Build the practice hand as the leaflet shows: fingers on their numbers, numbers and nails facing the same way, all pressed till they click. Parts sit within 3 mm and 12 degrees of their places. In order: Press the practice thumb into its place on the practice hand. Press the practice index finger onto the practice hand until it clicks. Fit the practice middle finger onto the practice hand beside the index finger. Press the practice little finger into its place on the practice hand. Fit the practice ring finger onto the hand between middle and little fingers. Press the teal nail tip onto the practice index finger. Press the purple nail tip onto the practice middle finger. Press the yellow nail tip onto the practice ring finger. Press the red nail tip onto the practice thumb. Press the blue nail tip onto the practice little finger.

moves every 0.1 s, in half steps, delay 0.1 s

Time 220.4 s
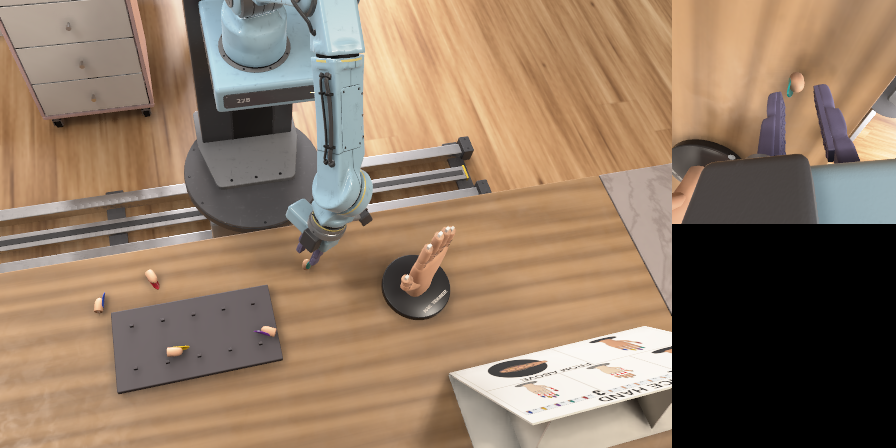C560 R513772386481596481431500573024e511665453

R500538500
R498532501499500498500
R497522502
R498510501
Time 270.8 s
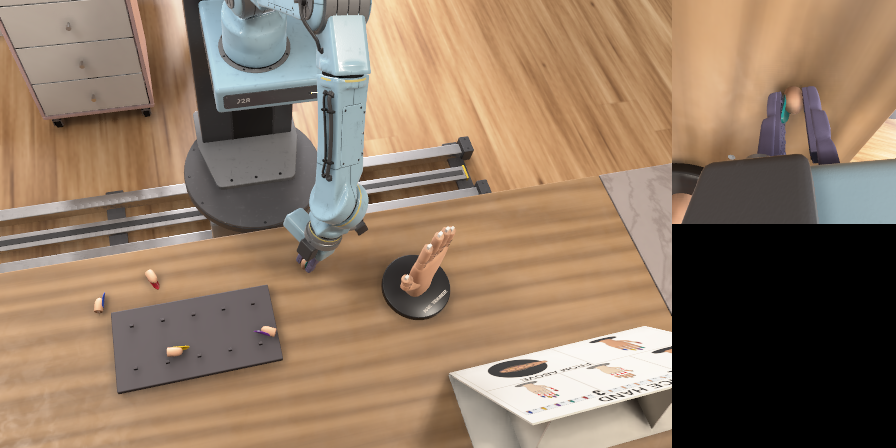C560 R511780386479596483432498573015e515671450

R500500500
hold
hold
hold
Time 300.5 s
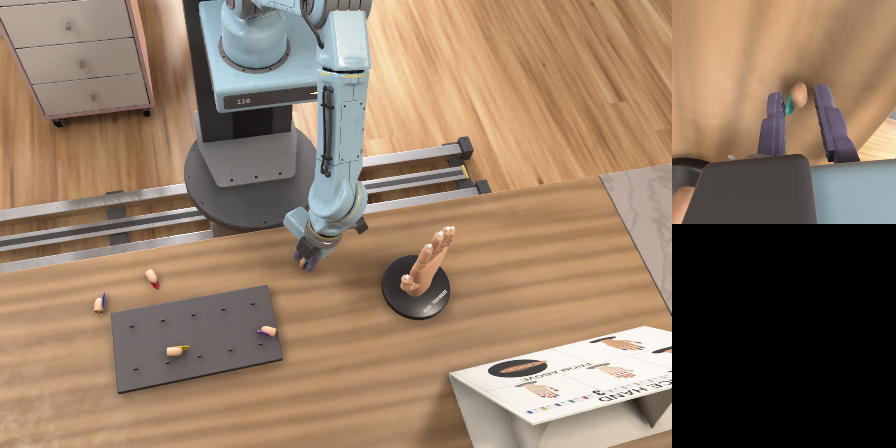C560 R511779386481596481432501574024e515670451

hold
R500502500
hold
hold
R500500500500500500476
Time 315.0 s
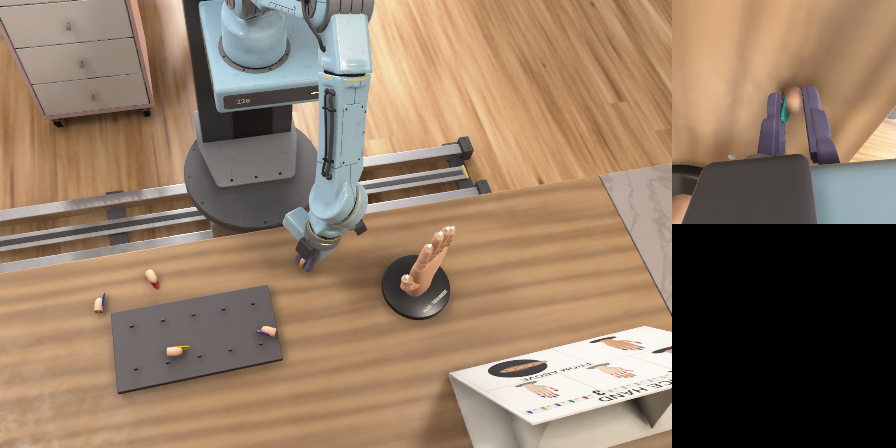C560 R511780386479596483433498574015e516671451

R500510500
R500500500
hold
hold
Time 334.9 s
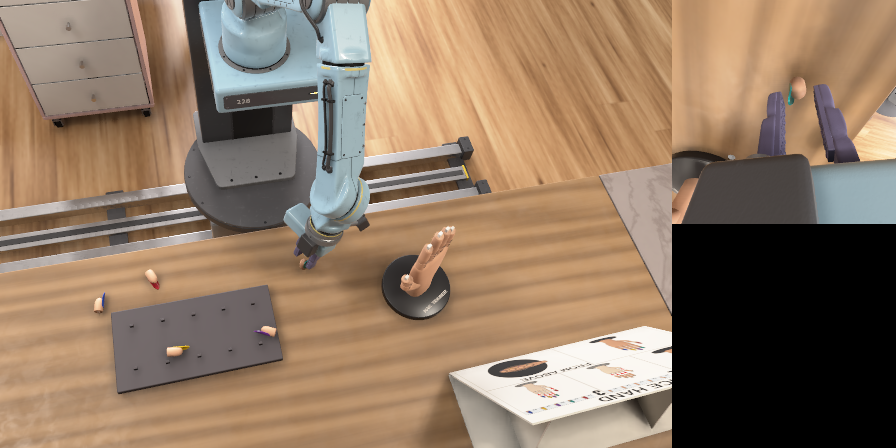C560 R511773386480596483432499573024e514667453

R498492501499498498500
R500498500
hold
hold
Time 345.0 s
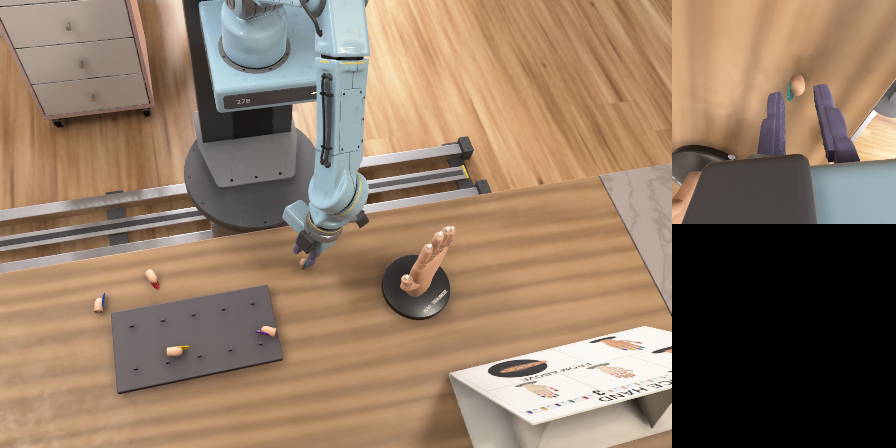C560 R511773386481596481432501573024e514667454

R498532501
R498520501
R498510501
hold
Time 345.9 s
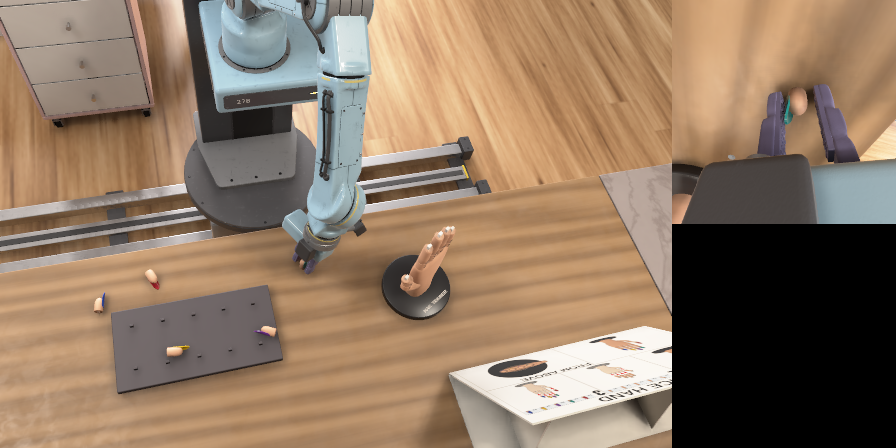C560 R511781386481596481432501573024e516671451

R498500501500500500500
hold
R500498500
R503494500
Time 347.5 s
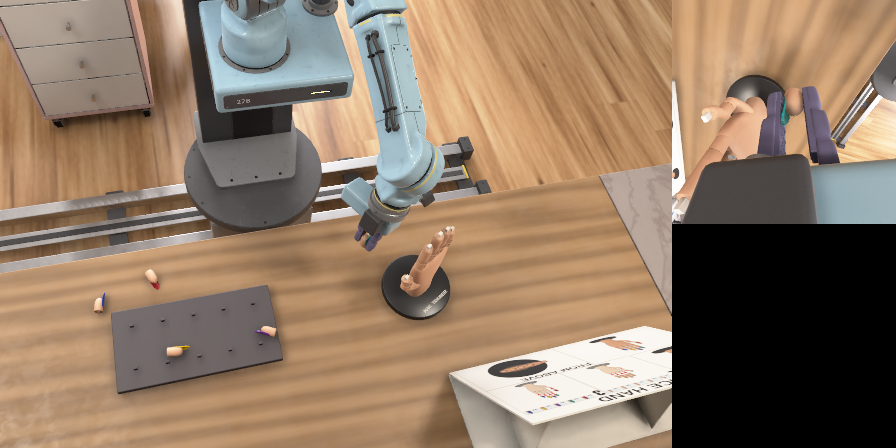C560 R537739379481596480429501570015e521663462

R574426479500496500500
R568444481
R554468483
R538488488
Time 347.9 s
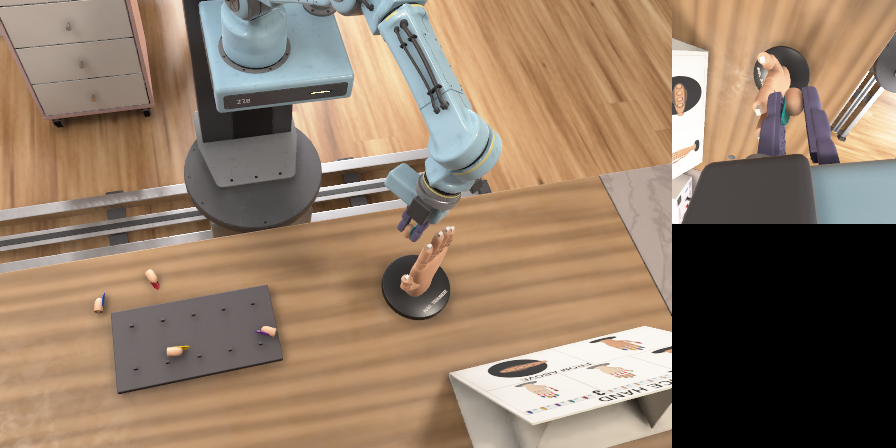C560 R553723375481596480428500569015e527670459

R520502493
hold
hold
hold
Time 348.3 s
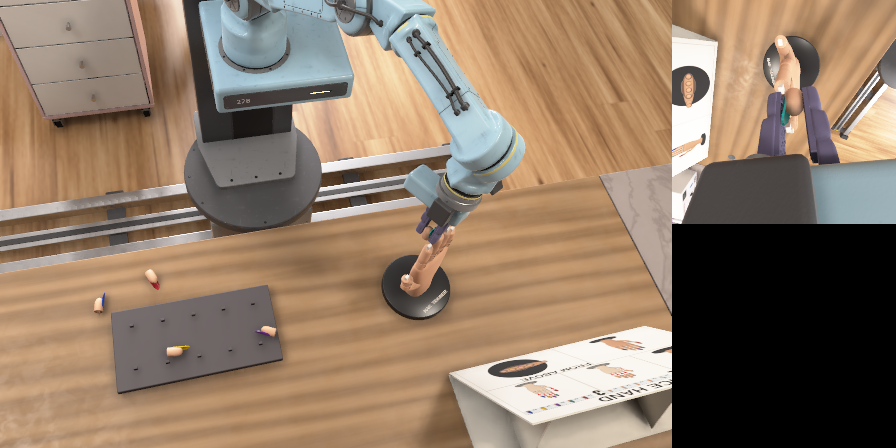C560 R558721373481596480427500569015e530676456

R485504503
R469508508
R444518515
R428534520501502502500
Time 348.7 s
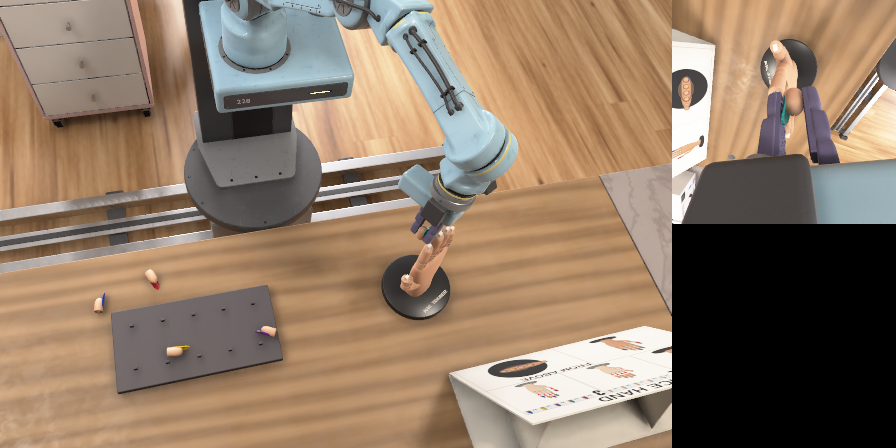C560 R555722374481596479427501569015e528672458

R416556523
R411574524501502502500
R413584523501504502500
R418590522
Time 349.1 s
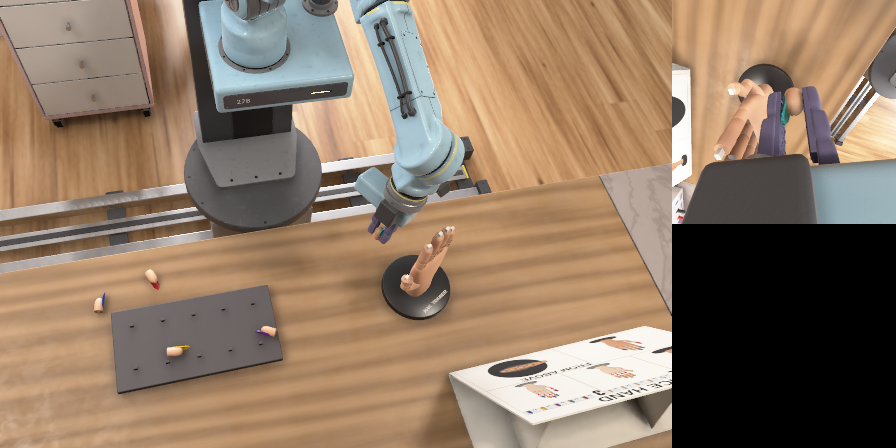C560 R537734379480596480428500570015e521662463

R423598523503504500500
R431600520e480510475
R440604516501502502500e486522471
R449604515501504502500
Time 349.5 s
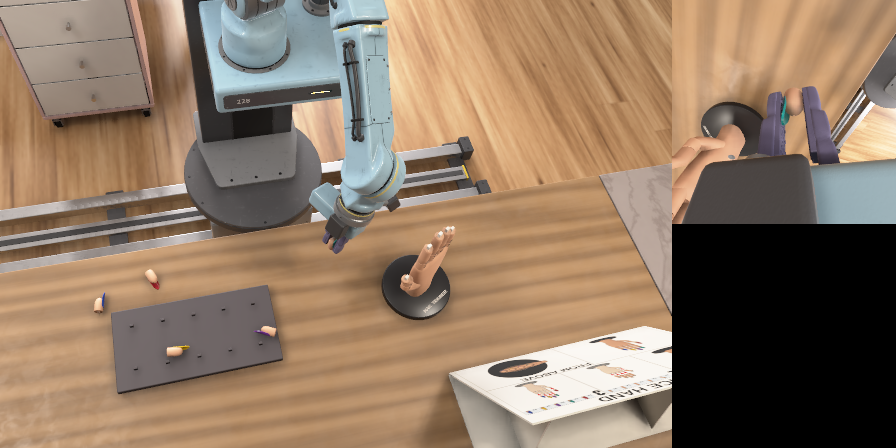C560 R520755383479596482430499572015e516661460

R462592512
R473576507
R484552504
R494528502
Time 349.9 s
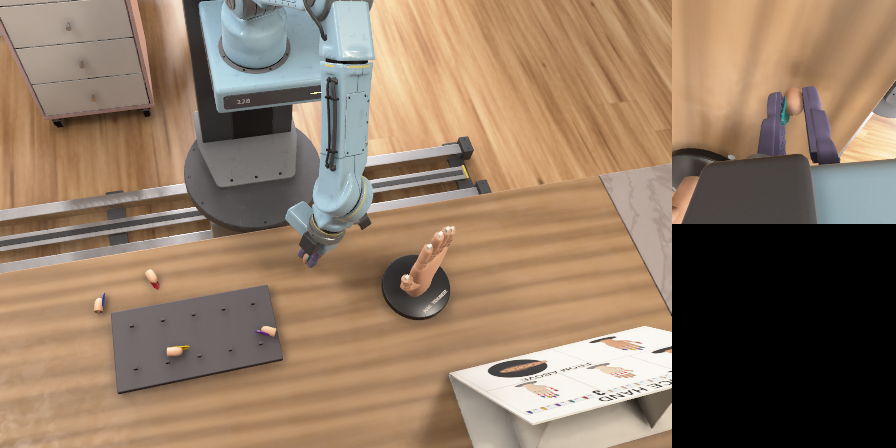C560 R511775386478596483432498573015e516669453

R498510501
hold
hold
hold
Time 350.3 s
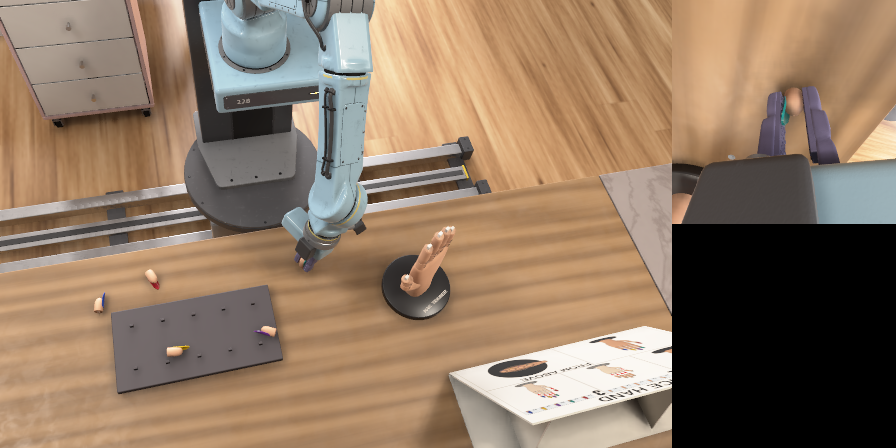C560 R510779386478596483432498573015e516671452

R502502499
R502504499
R500506500503500500500
R500508500
R500510500
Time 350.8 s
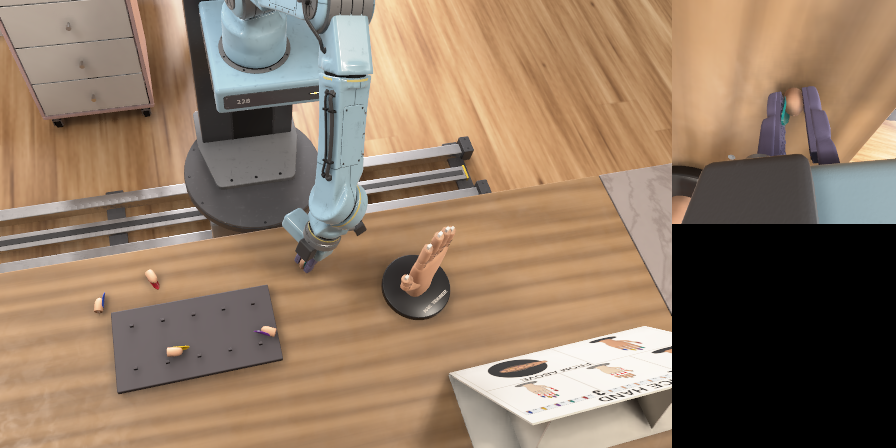C560 R510780386478596484432497573015e516671451

R501508502
R500500500
hold
hold
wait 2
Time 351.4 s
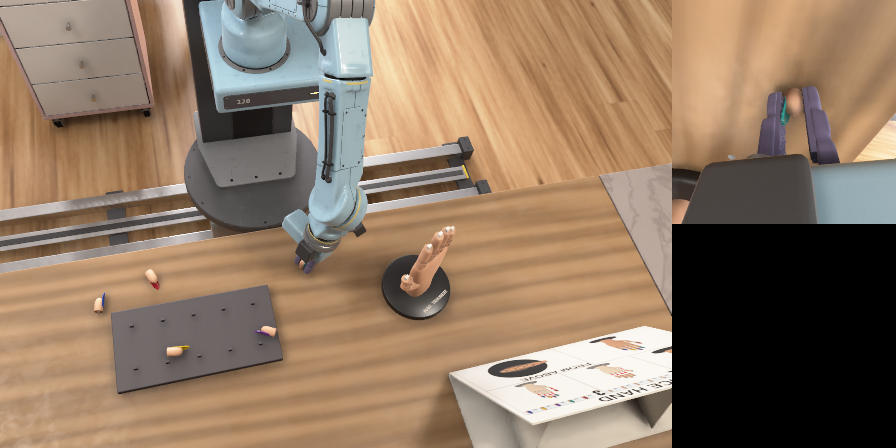C560 R510781386478596484432497573015e516672451

hold
R500500500500500500510
R500500500500500500509
hold
hold
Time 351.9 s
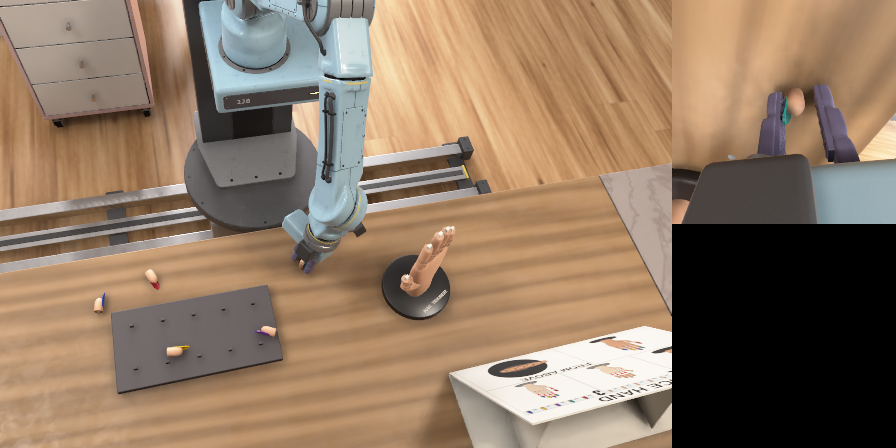C560 R510781386478596484432497573024e516672451

hold
R502500499
R504498495
R504492495
R503482498
R502464499
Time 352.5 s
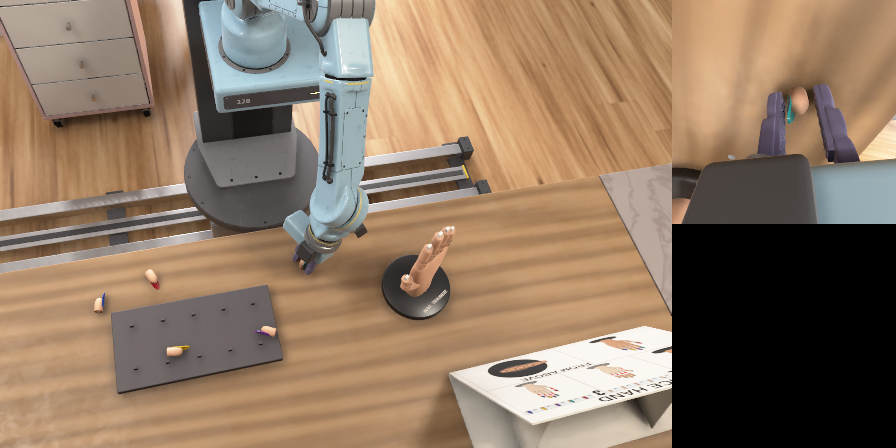C560 R511780385478596484432497573024e516672451

R500450500499500498500
R498454501498500497500
R498468501498498497500
R498486501
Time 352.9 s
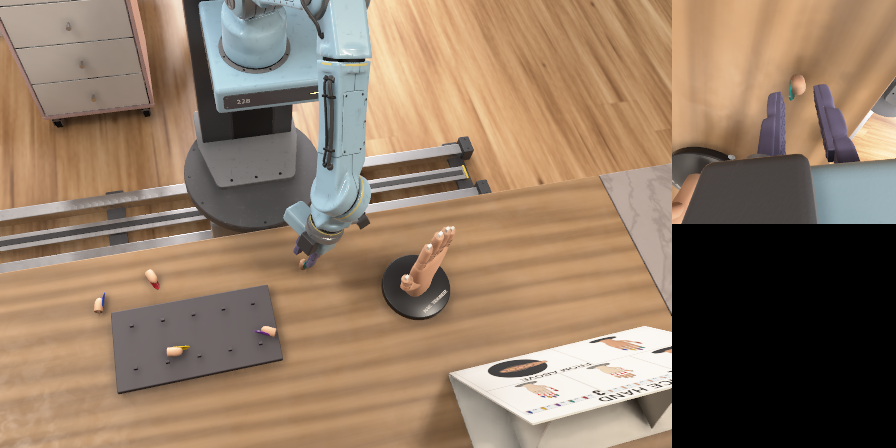C560 R511771385479596483432498573024e514667454

R498502501499500498500
R500508500499500498500
hold
hold
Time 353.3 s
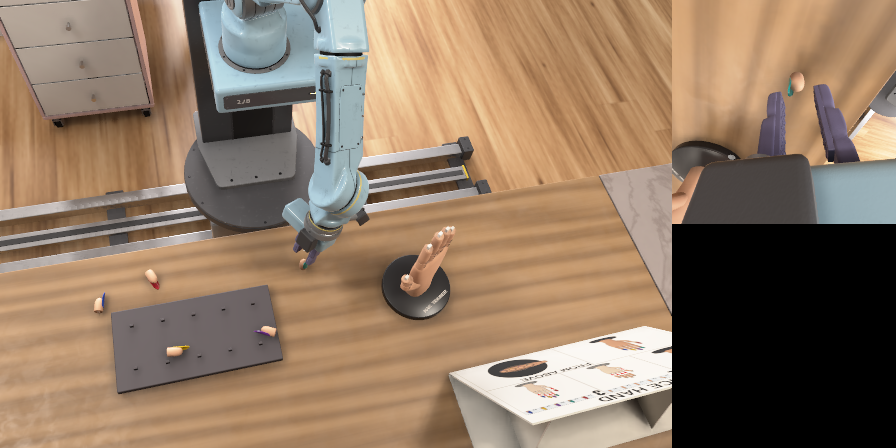C560 R511770386481596482431500572024e513665455

R500506500
R500514500
R500526500499500498500
R502536499
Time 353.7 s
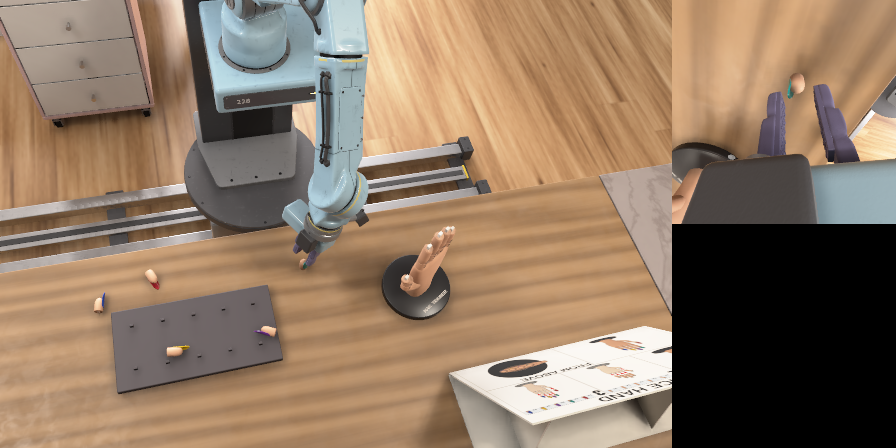C560 R511772386481596481431500572024e514666454

R500536500
R500532500
R498522501
R498512501
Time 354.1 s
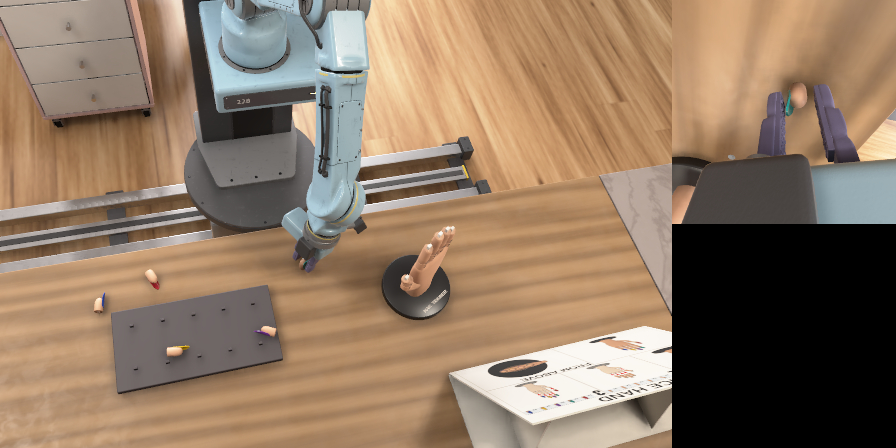C560 R511779386482596481431501572024e515670451

hold
hold
hold
R500500500500502500476
hold
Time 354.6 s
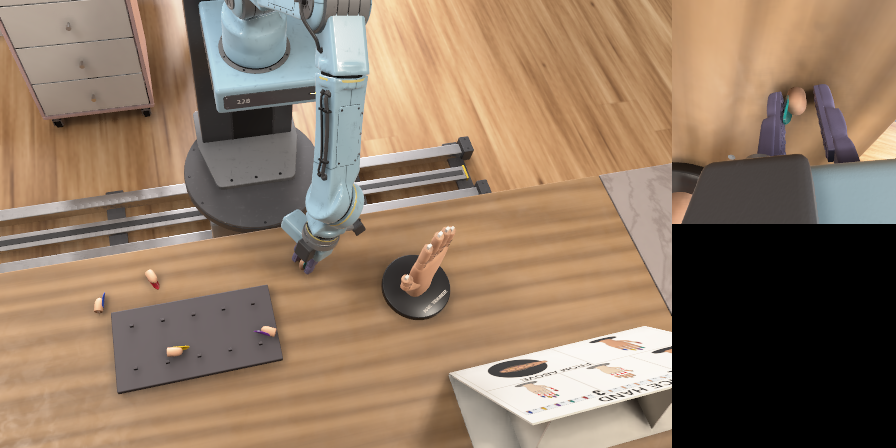C560 R511781386482596481431501572024e515671451

hold
hold
hold
hold
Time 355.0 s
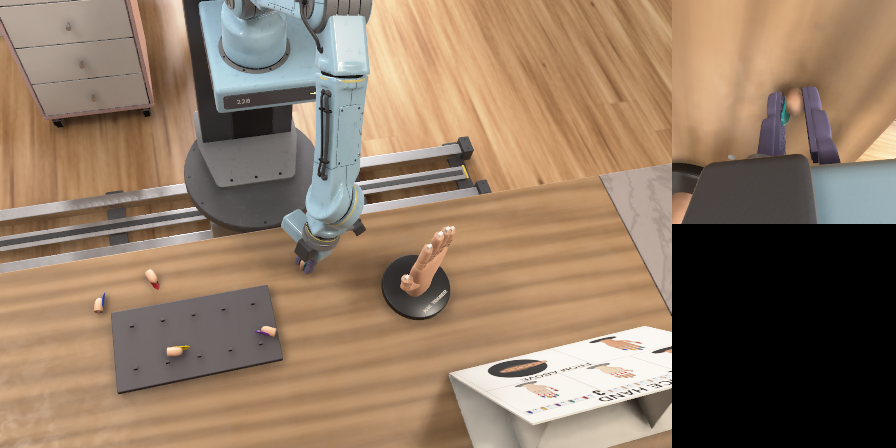C560 R511781386481596481431501573015e515671451

R500498500
R502492499
R509478499
R516460496500498500500
R531440492
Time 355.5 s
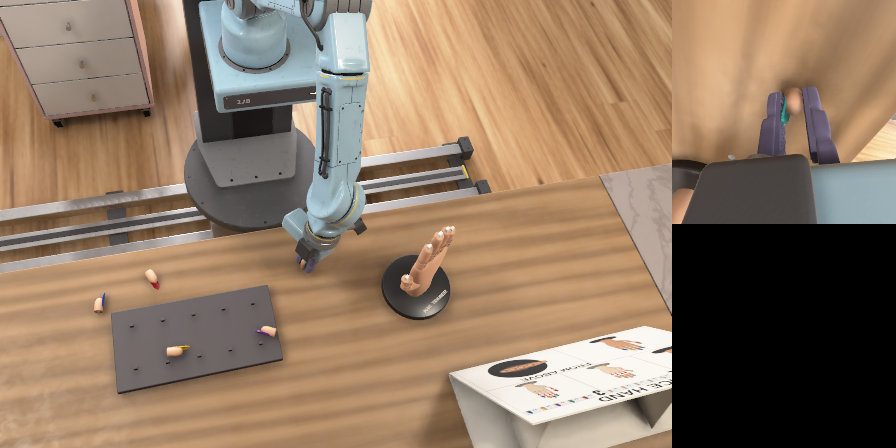C560 R512779386482596481432501573015e515670452

R545422487
R558412485500498503500
R562408483
R566404482500498500500
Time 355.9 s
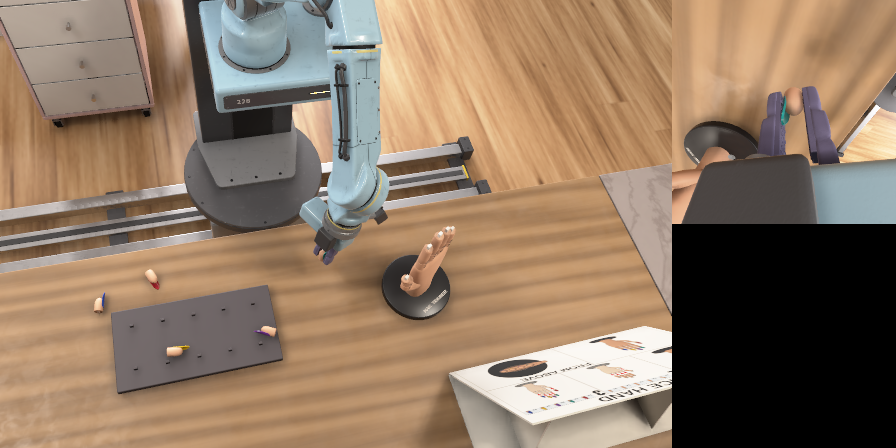C560 R521763383481596481430501572015e517665458

R564408483500498500500
R568408481500498500500
R570408481500498500500
R569412480500498500500
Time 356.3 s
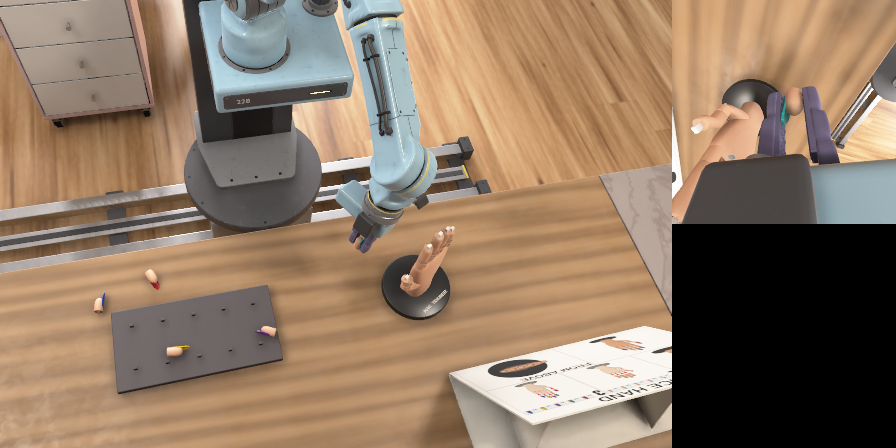C560 R535742379481596481429501571015e521663462

R574420479500498500500
R572438480500498500500
R563456482
R547478486500498500500
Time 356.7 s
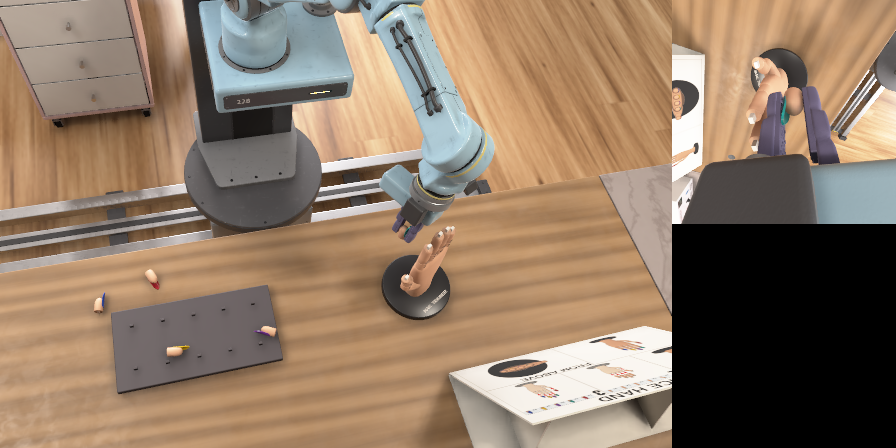C560 R551724375481596480428500570015e526669459

R529494492
R514504495
hold
hold
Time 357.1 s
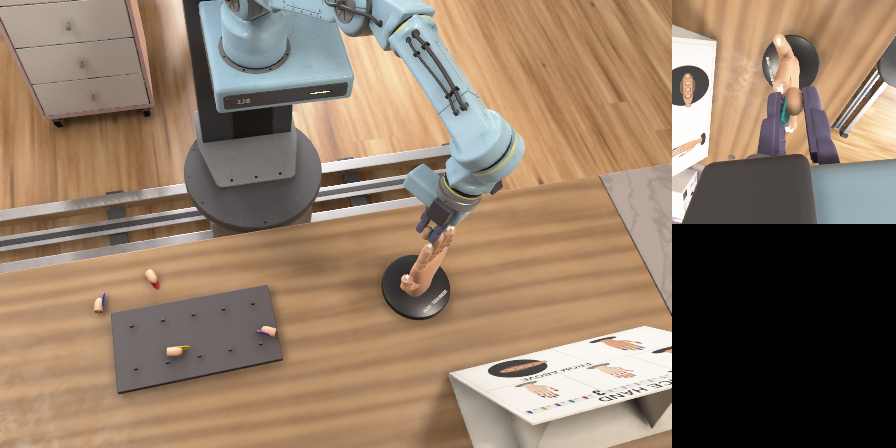C560 R558721373482596480428500569015e530676456

hold
hold
R485502503
R467506509
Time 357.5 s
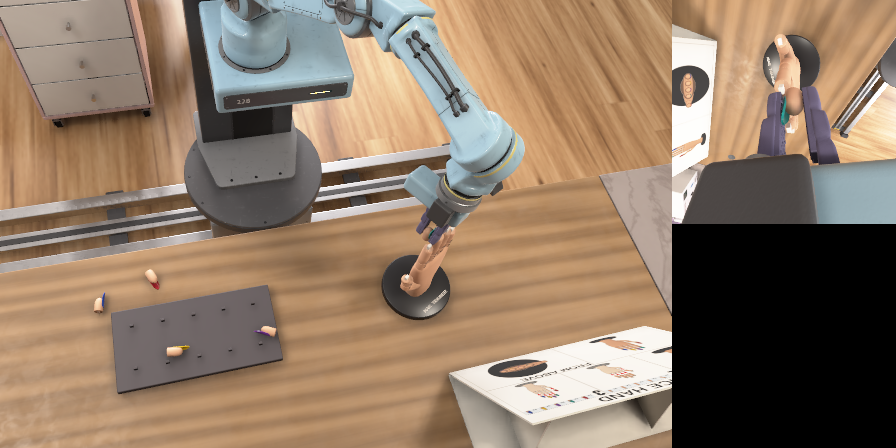C560 R558722373482596480428500569015e530676456

R444518515500502500500
R430534519
R416554523500502500500
R413570526501502502500
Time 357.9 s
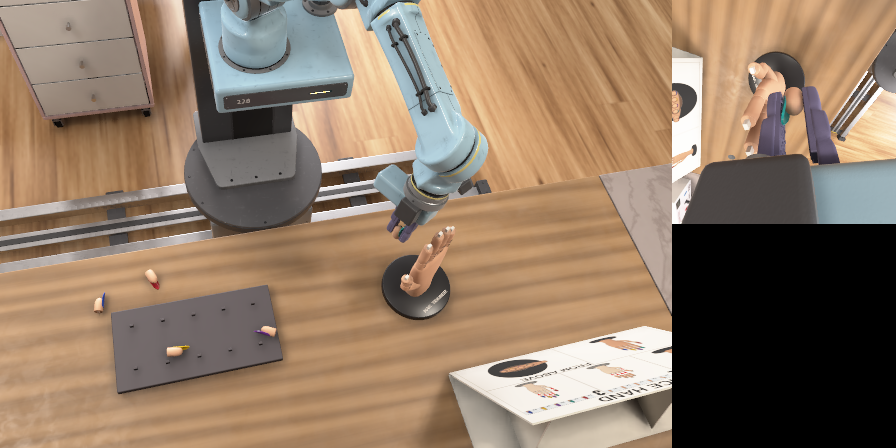C560 R545727377482596480428501570015e524666461

R414584525501504502500
R418592522
R422598522501504502500
R428602520e480510475
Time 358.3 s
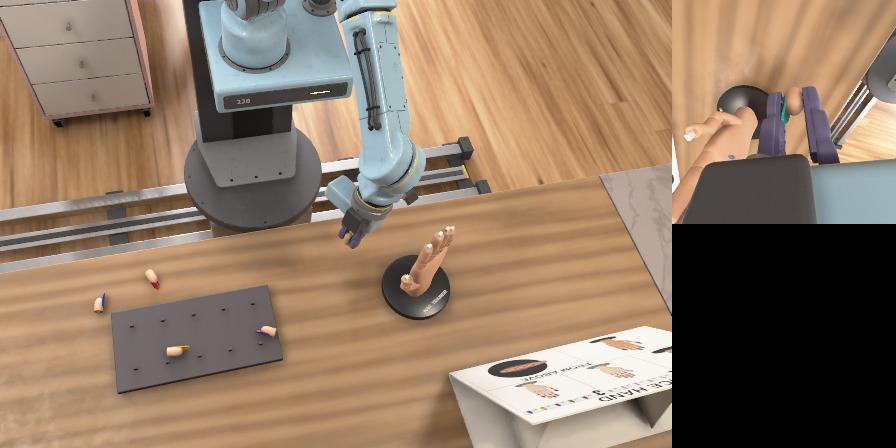C560 R526746382480596481430500571015e518660463

R438606517501504502500
R448604513
R461596511502502499500
R473576507
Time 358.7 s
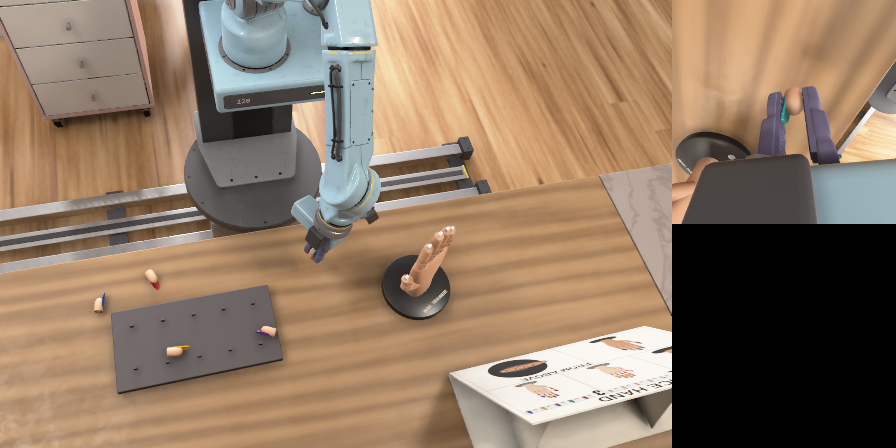C560 R513769385479596482432499573015e515665456

R485550506500502500500
R495528504
hold
R500502500
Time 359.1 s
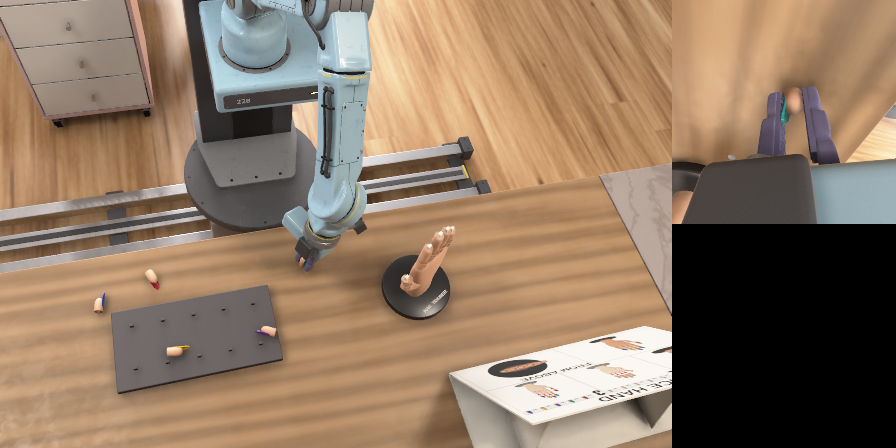C560 R510779386479596483433499574015e516670452

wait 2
R500502500
R500504500503500500500
R500506497
R499508498
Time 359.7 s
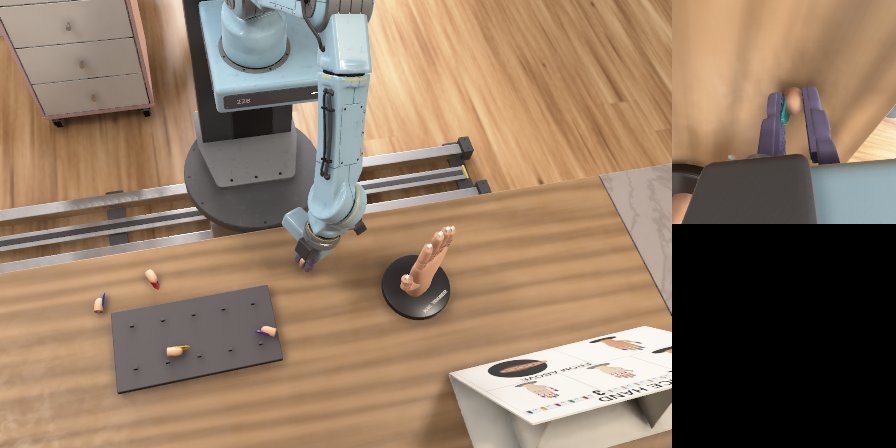C560 R510780386479596484433498574015e516671451

R500510500
R500510500
R500510500
R500500500
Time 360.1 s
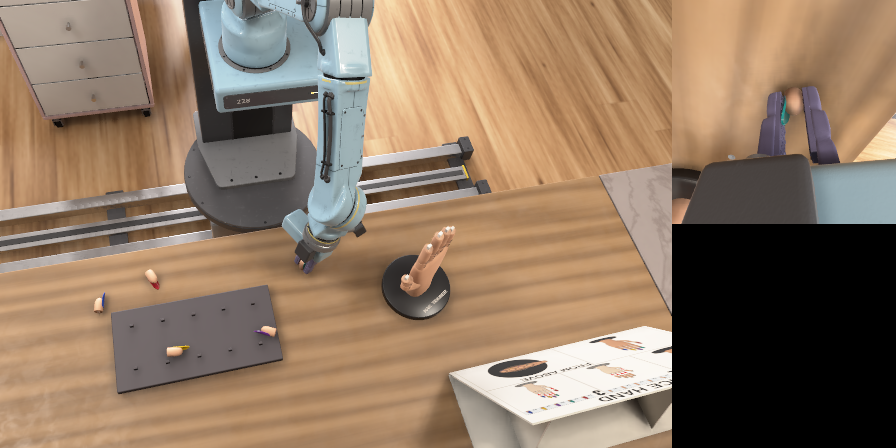C560 R510781386479596484433498574015e516672450

hold
hold
hold
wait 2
R500500500500500500510
